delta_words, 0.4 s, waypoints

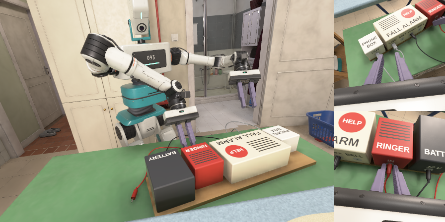R 57 360 492, 18 79 -59, -96 -1 -30, 20. L 333 257 657, -9 72 -69, -99 0 13, 32. Base. Camera 410, -3 36 93, 100 9 0

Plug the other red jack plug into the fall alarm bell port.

R up 5 away 2 tipaway 0 open 11 L right 0 B500500500
